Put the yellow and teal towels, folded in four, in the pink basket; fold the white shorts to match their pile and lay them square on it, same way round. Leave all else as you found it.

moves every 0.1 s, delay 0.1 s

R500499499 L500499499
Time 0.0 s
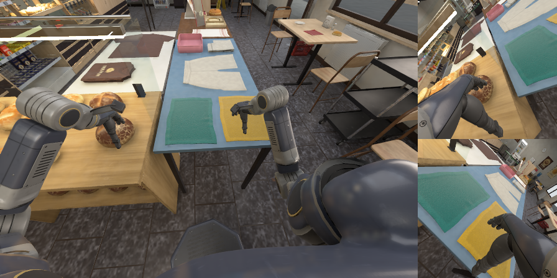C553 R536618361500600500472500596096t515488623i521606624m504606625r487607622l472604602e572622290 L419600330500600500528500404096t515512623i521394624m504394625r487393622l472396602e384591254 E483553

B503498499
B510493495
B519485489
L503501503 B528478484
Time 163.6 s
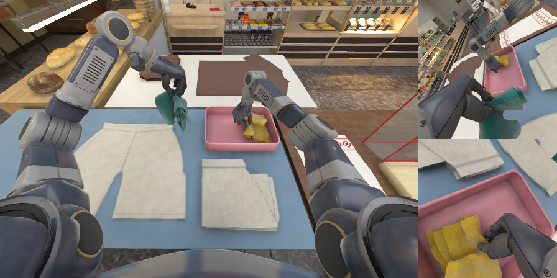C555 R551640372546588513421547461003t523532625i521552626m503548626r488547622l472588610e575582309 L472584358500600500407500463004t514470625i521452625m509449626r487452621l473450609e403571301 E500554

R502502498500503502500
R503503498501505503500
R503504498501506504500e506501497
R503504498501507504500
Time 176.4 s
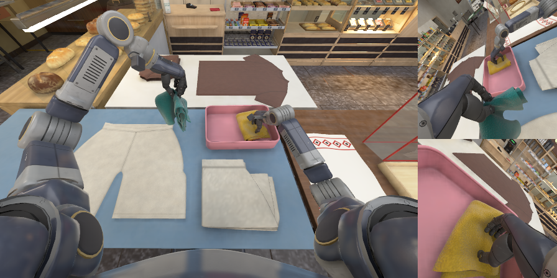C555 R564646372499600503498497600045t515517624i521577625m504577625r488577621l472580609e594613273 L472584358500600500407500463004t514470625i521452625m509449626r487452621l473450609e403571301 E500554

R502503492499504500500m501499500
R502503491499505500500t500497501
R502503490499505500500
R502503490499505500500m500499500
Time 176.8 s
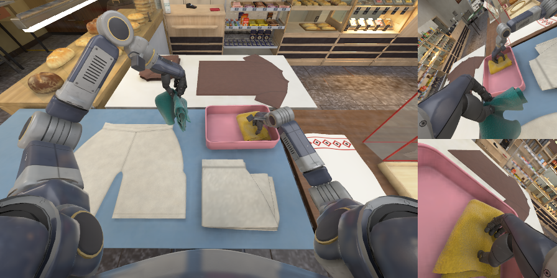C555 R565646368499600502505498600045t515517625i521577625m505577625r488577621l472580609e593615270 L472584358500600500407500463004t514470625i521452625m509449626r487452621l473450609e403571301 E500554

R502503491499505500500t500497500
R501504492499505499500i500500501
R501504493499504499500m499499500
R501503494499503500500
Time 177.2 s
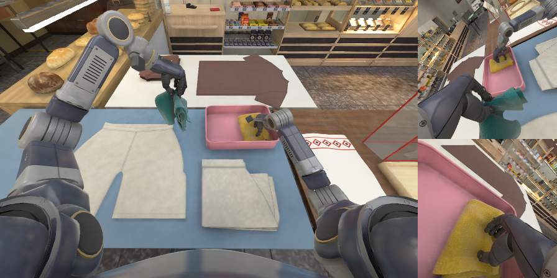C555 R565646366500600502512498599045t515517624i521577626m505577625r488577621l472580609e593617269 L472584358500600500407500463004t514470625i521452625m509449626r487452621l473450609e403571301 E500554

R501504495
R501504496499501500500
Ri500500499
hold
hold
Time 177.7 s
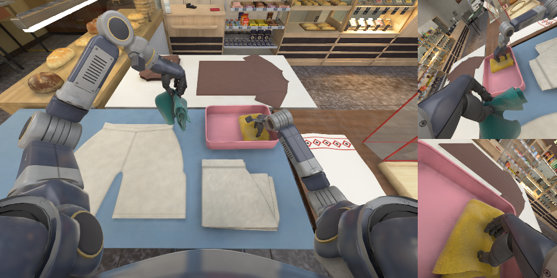C555 R566646365500600502514498599045t515517624i521576626m504577625r488577621l472580609e592617268 L472584358500600500407500463004t514470625i521452625m509449626r487452621l473450609e403571301 E500554

R501494498
R502483499499501500500
R501470500500501500500e508487512
R500459499t500501500m500501500e511483515
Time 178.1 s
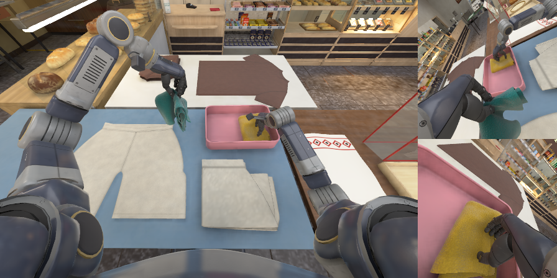C555 R566642365500600501515499599047t515514625i521577625m504576625r488577621l472580609e593616269 L471584358500600500407500463004t514470625i521452625m509449626r487452621l473450609e403571301 E500554

R500455492501499500500t500502500e511484512
R499456485502497500500
R500461480503496499500t500502500
R499468476502496499500
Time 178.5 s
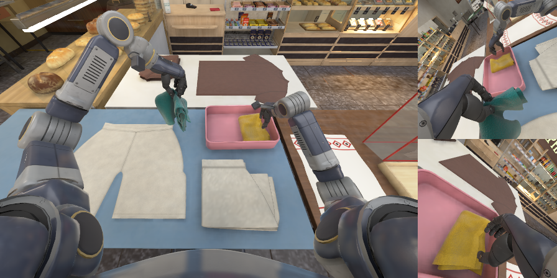C555 R566621360501600504511496599046t515516625i521577625m504577625r488577621l472580609e598610273 L471584358500600500407500463004t514470625i521452625m509449626r487452621l473450609e403571301 E500554

R499474473502497500500
R498479470503497500500
R497482466503497500500e506503484
R497484462503497500500
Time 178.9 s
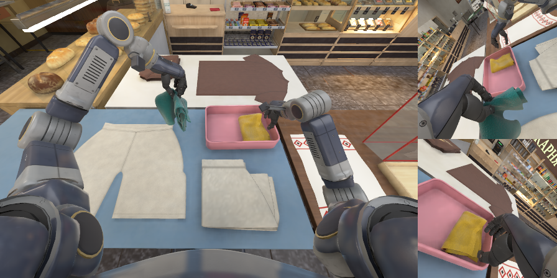C555 R565611347501600509506491599045t515517625i521577625m504577625r488577621l472580609e601611267 L471584358500600500407500463004t514470625i521452625m509449626r487452621l473450609e403571301 E500554

R496486457503497500500
R495489454503497500500
R495492456503498500500e497511476
R495495460502498500500e497510477
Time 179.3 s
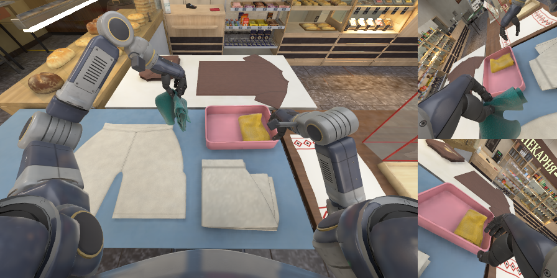C555 R563606330500599514503486599045t515517625i521577625m504577625r488577621l472580609e600614259 L471584358500600500407500463004t514470625i521452625m509449626r487452621l473450609e403571301 E500554

R497498468502499500500
R498499477
R498500487500499500500
R499500496
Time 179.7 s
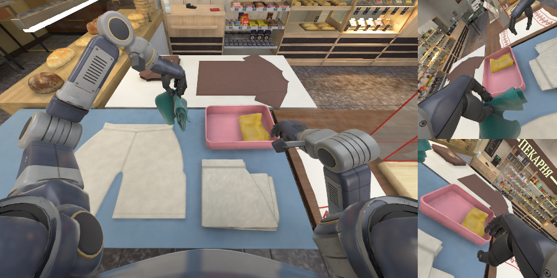C555 R561605318500599517501483598045t515517625i521577625m504577625r488577621l472580609e597619250 L472584358500600500407500463004t514470625i521452625m509449626r487452621l473450609e403571301 E500554

hold
hold
hold
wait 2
L499499499
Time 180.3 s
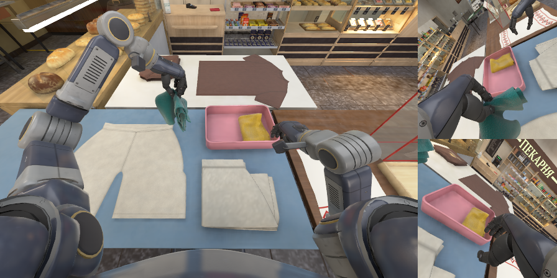C555 R561605318500599517501483599045t515517625i521577625m504577625r488577621l472580609e597619250 L471584358500600500407500463004t514470625i521452625m509449626r487452621l473450609e403571301 E500554

L497500498 B500500497
L494500497500499500500 B500500494
L492499497500498500500 B500500491
L489499496500497500500 B500500489
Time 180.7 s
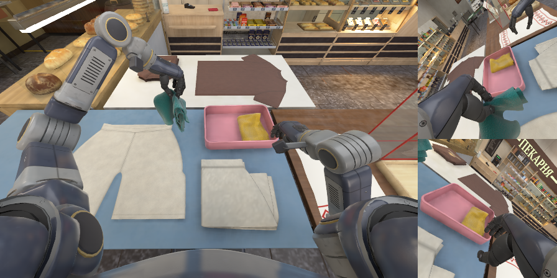C555 R561605318500599517501483599045t515517625i521577625m504577625r488577621l472580609e597619250 L470584358500600500408500462004t514470625i521452625m509449626r487452621l473450609e402571300 E500554

L487499495500497500500 B500500487
L485499495500497500500 B500500485
L483499495500497500500 B500500482
L481500494500496500500 B500500480
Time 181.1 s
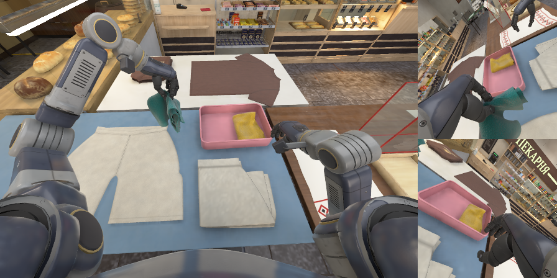C555 R562605318500599517501483599045t515517625i521577625m504577625r488577621l472580609e597619250 L463584356500600500410500457004t514470625i521452625m509449626r487452621l473450609e398573296 E500554

L480500493500496500500 B500500480
L480499492500496500500e488501487 B500500479
L480499492500495500500 B500500478
L480499491500495500500 B500500478
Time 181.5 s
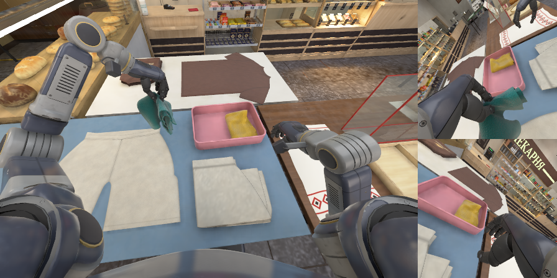C555 R562605318500599517501483599045t515517625i521577625m504577625r488577621l472580609e597619250 L455584354500600500413500451004t514470625i521452625m509449626r487452621l473450609e393574291 E500554

L480499491500496500500 B500500478
L480499491500496500500 B500500478
L482500491500496500500 B500500479
L483499491500496500500 B500500481
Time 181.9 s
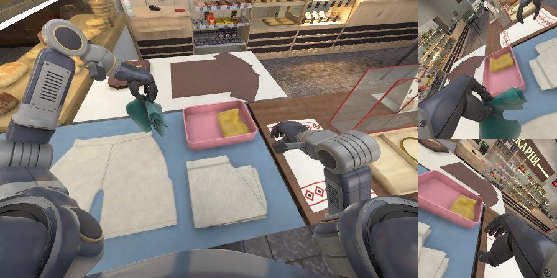C555 R562605318500599517501483599045t515517625i521577625m504577625r488577621l472580609e597619250 L446584350500600500416500445004t514470625i521452625m509449626r487452621l473450609e388576285 E500554

L484499492500497501500 B500500483
L486499493500497501500e493499490 B500500484
L489499493500497500500e493498490 B500500486
L491499494500498500500e496501493 B500500489
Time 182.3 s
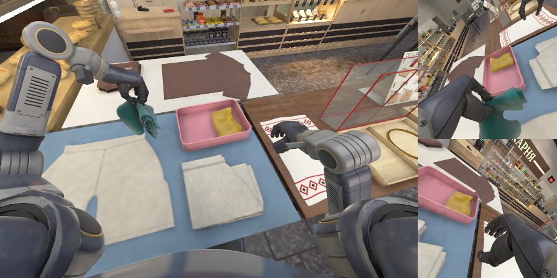C555 R562605318500599517501483599045t515517625i521577625m504577625r488577621l472580609e597619250 L439584347499600500419500441004t514470625i521452625m509449626r487452621l473450609e385577280 E500554

L493499495500499500500e498501496 B500500492
L496500496500499500500 B500500494
L498500498
hold
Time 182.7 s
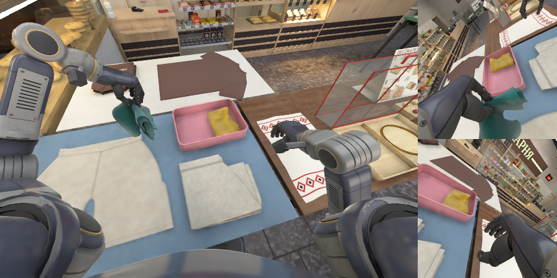C555 R562605318500599517501483599045t515517625i521577625m504577625r488577621l472580609e597619250 L436584346499600500420500439004t514470625i521452625m509449626r487452621l473450609e384577278 E500554

L500499499
hold
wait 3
L502503503499502502500
L505506508497504504500
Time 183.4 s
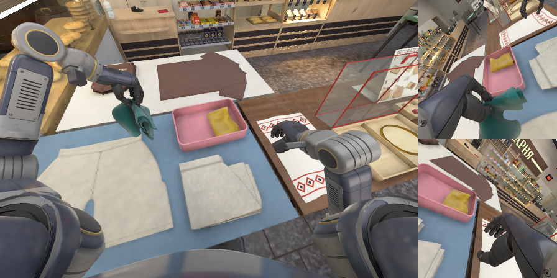C555 R562605318500599517501483599045t515517625i521577625m504577625r488577621l472580609e597619250 L436585347498600499420498440004t514470625i521452625m509449626r487452621l473450609e385577279 E500554

L508510513495507506500
L510513516494509508500
L511514517495509509500
L512515515495509509500
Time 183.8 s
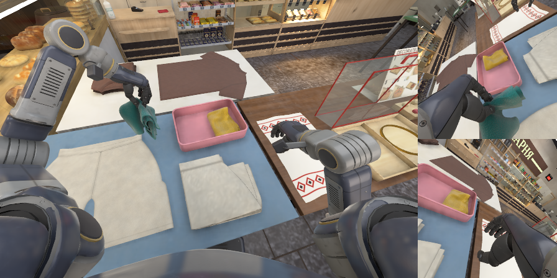C555 R562605318500599517501483599045t515517625i521577625m504577625r488577621l472580609e597619250 L440590353486599492414484451004t515470625i521452625m509449626r487453621l473450609e390572289 E500554

L513515513495509509500
L514516511496509510500
L515516509497510510500
L516516508498510510500t505459481
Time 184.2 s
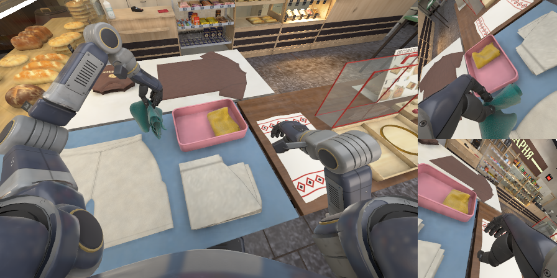C555 R562605318500599517501483599045t515517625i521577625m504577625r488577621l472580609e597619250 L445598359471595488412468466004t515470625i521452625m508450626r488453621l473450609e399569298 E500554

L517517506498510509500e520494517
L517517505498510509500e521493517
L518517505498509510500
L518517505498509510500i497520490
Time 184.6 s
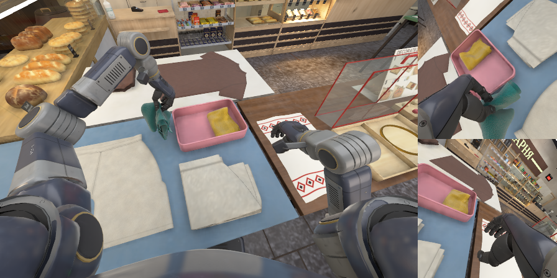C555 R562605318500599517501483599045t515517625i521577625m504577625r488577621l472580609e597619249 L451605362457590490413456479004t515471625i521453625m508450626r488454621l473450609e405567304 E500554

L517516504499509509500
L515514502499508507500
L511510501499506505500
L507507500500504504500
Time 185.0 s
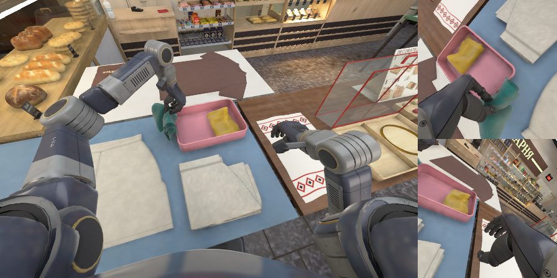C555 R561605318500599517501483599045t515517625i521577625m504577625r488577621l472580609e597619249 L458612364445583494417444492004t515471625i521454624m508451625r488454621l473450609e417567310 E500554

L504503500
hold
hold
hold
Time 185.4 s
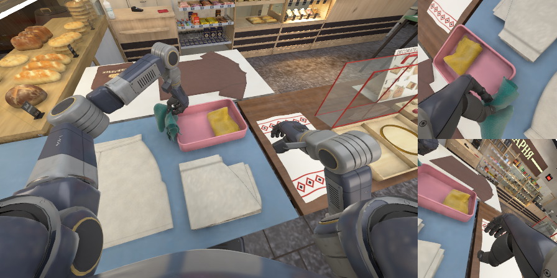C555 R561605318500599517501483599045t515517625i521577625m504577625r488577621l472580609e597619249 L460613364443582495418443493004t515471625i521454624m508451625r488454621l473450609e418567311 E500554

hold
hold
hold
hold
